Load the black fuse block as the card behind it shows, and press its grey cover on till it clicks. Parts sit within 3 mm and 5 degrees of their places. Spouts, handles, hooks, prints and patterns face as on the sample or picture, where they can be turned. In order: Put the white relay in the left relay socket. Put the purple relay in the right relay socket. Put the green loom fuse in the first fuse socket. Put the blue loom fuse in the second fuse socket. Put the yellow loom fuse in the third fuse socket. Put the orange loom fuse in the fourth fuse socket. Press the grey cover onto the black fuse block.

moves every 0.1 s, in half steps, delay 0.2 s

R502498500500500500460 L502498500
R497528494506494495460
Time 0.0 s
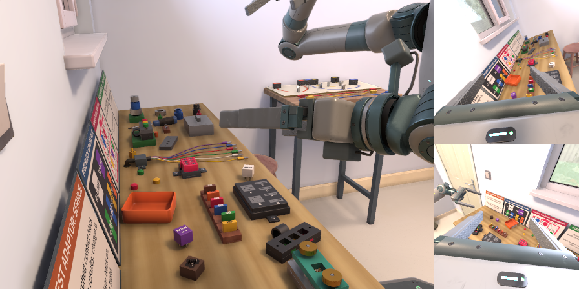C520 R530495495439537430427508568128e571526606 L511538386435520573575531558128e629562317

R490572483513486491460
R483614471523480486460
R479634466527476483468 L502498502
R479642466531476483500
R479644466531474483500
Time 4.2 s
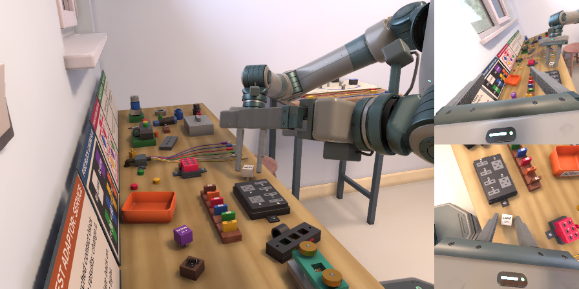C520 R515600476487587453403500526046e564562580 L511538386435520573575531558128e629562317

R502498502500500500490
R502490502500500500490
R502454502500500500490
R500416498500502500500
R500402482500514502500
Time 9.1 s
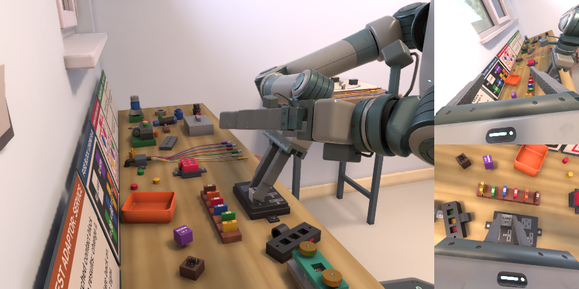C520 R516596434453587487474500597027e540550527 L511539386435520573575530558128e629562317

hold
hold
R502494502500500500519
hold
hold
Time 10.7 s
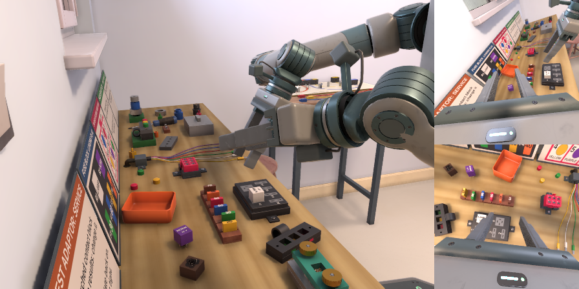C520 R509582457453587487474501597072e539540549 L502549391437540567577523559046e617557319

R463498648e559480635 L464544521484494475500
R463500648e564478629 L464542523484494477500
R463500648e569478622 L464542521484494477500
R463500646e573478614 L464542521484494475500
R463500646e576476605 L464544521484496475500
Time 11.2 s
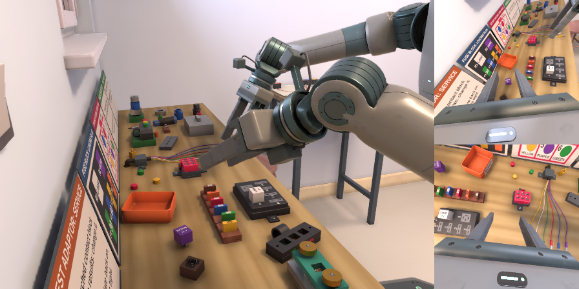C520 R501582489452587487475501597072e553536582 L493559395443558559578515560046e602554325

R463500646 L466544519484496475500
R463498646 L466544519484498475500
R463498646500500502500 L466544519484498475500
R463498646 L466546521484498475500
R463500644 L468550519484496477500
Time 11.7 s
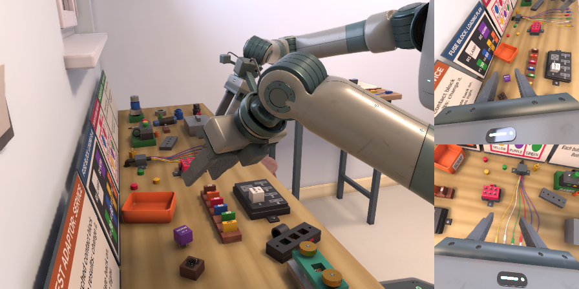C520 R493583518452587487475501597072e568531602 L486568399454573550579508561046e588550334

R463498644 L471556517486498479500
R463498644500502502500 L475562514488498483500
R465498644e552476539 L481568510491498487500
R465498644e543474532 L487574507493498491500
R463496644 L494564503495500494500
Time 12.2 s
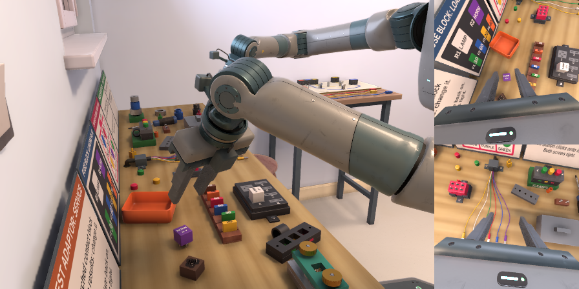C520 R485583545452587487475501597072e580527612 L479578403464583543579502561046e579547343

R463498644 L498542502498500496500
R465500642500500502500
R466506638
R474508613
R482506570
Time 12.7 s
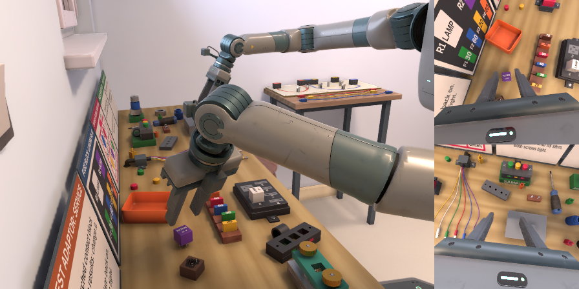C520 R477583574452587487475501597072e588523618 L477590404469586540579500562046e577550347

R493500531
hold
hold
hold
hold
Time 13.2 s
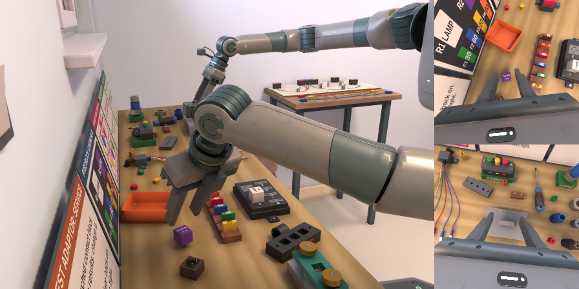C520 R473585589451586486475501597072e589523619 L477590404468586540579500562046e577550347

hold
L504496498
R504496496
hold
L504496498
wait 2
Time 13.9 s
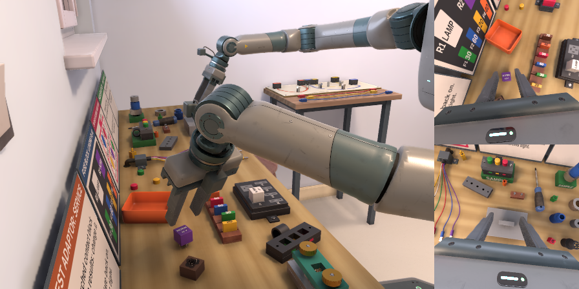C520 R473585588451586487475501597072e589523619 L478589404468586540579500562046e577550347

L498516498500502500500
L496536496
L496554496500504500500
L498558498
L502542500
hold
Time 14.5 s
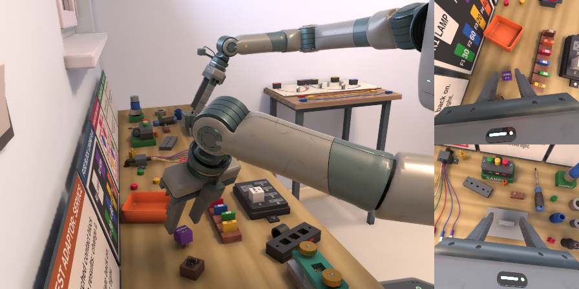C520 R473585588451586487475501597072e589523619 L477595403469586540579500561046e577551348

L504506498
L502500498500500502460
L502500498500500502460
L502498498500500500461
hold
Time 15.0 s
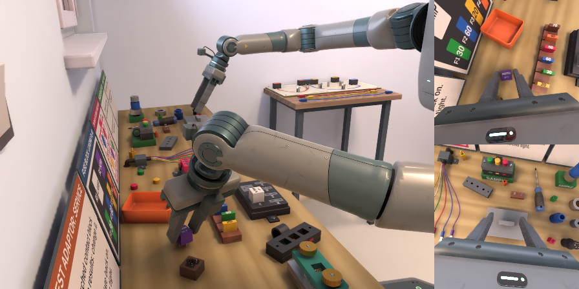C520 R473585588451586487475501597072e589523619 L477599404469586540580500560027e578554349

L502492498
L502456500
L504416502500498502500
L513392515500488502500
L527398532500476500500
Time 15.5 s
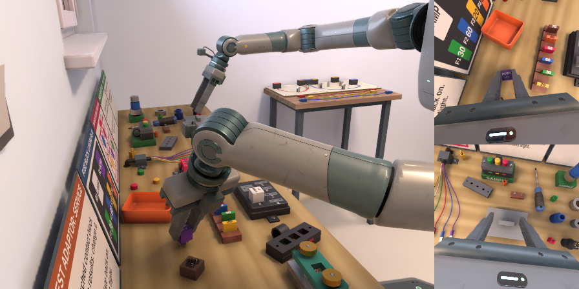C520 R473585588451586487475501597072e589523619 L477597404469586540580500560027e577553349

L541422550500462500500
L548448562502454500500e502510504
L552470567502450500500e501522514
L555482569502450500500e494526525
L554488567502448500500e489526533
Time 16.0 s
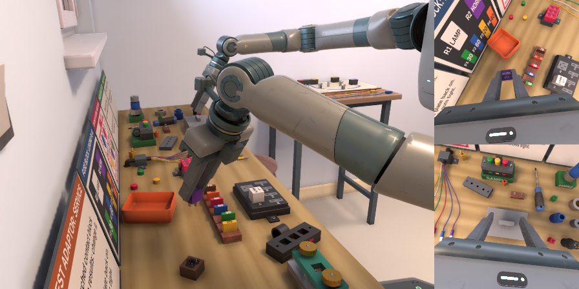C520 R473585588451586487475501597072e589523619 L483579413460586531562501578027e577549346

L556492567502448500500
L557494569502448500500
L556496567500448500500
L556498567500448500500e466516571
L556500567500448500500e460496570
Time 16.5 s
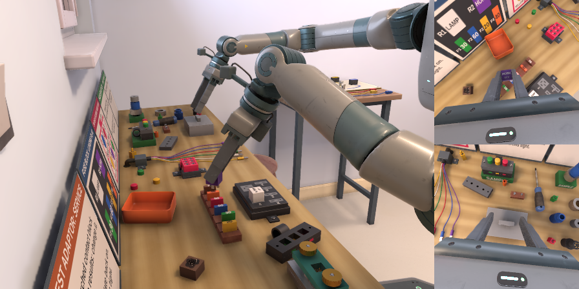C520 R473585588451586487475501597072e589523619 L493578426452586517534500594027e575554352

L558504567500448500500e456476564
L558508567500448500500e452462565
L560514567500448500500e450458571
L558524563502450500500e455460574
L547546552502460500500e465466557
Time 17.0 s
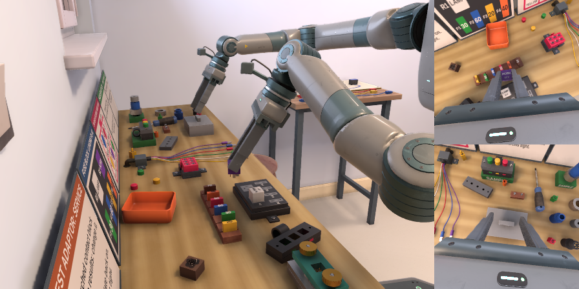C520 R473585588451586487475501597072e589523619 L504579440449586498498501600027e568553365

L535564535502472498500e477474538
L522556516500484498500e488484519
L511534505
hold
hold
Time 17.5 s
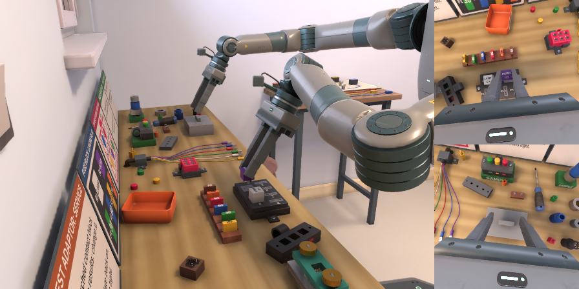C520 R473585588451586487475501597072e589523619 L512589449451586487475501597027e561546375

hold
hold
L502504500502500502500e500496498
L502512500e499494494
L502520500e497490494
L502522498e497490494
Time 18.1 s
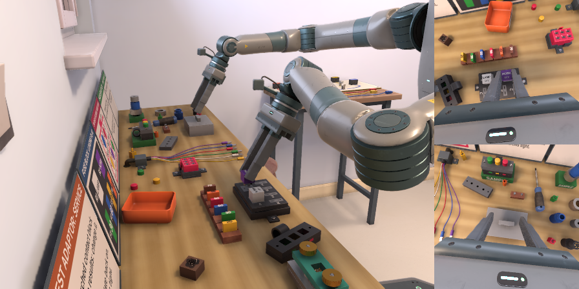C520 R473585588451586487475501597072e589523619 L512591449450586487475500597027e561546375

L502516498
hold
hold
hold
L502514500e500500500
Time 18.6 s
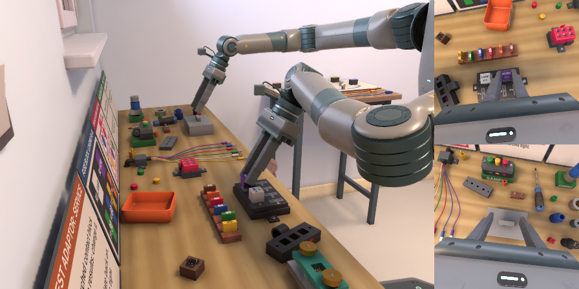C520 R473584588451586487475501597072e589523619 L512593449450585487475500597027e560544375

L502522500e498494498
L502528500e498492498
L502532500e498492496
hold
L500528498
hold
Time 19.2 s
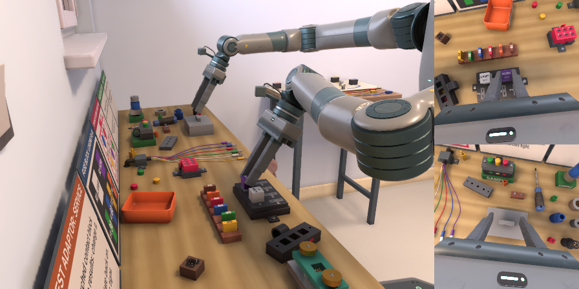C520 R474584588451586487475501597072e589523619 L512594449449585486474500597027e560541374

hold
L502508500
L502496500
L502494500
L502492500
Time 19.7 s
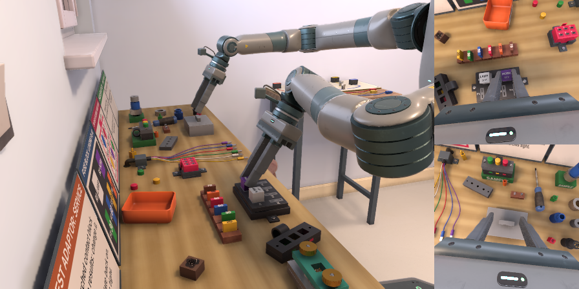C520 R473585588451586487475501597072e589523618 L512595449449585487474500597027e559541374

hold
hold
hold
hold
L502492500500502502519
hold
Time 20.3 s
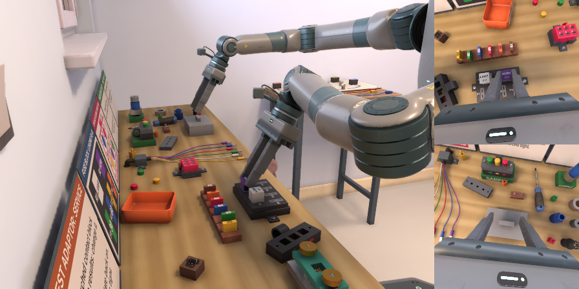C520 R473585588451586487475501597072e589523619 L512595449451586487475500597027e559540374

hold
L504500498500500500500
L499482490
L494444480
L484430453502500498476
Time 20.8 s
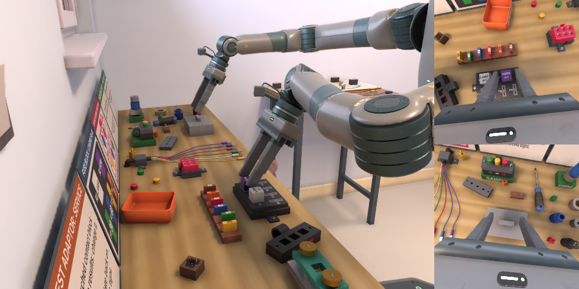C520 R473584589451586487475501597072e589523619 L512594449450586487475500597046e559540374

L470446418
L459478385502498498500
L452498368502498498500
L452516372500498498500e544488408
L457536385500498498500e541502426
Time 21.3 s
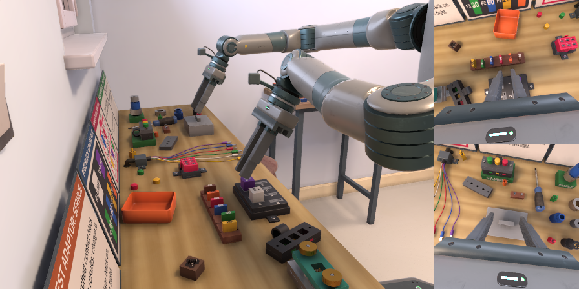C520 R473585588451586487475501597072e589523619 L508585439451586488475500597022e561534364

R502498500 L470542414500500498500
L483532449
hold
hold
hold
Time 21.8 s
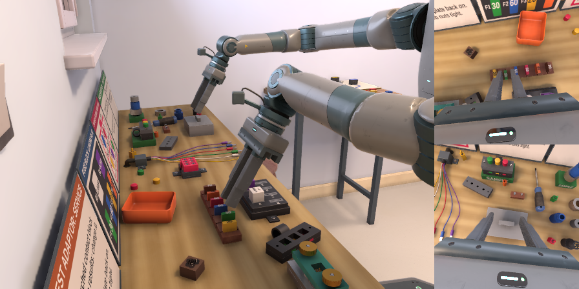C520 R473585588451586487475501597072e589523619 L500591418453587488474500597022e569534350

L502498498
L502502498
L500516498
L498532500
L498540500
L500538500
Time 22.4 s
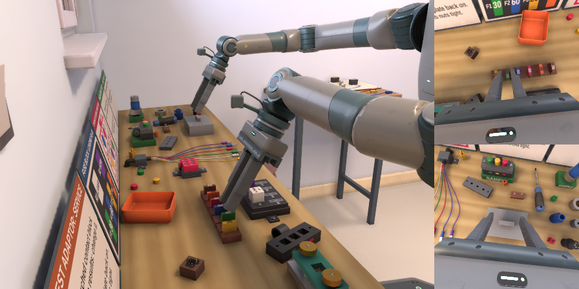C520 R473585588451586487475501597072e589523619 L499593417453587488474500597022e570536349

L502526498498500500500
hold
hold
L504500500500500500478
hold
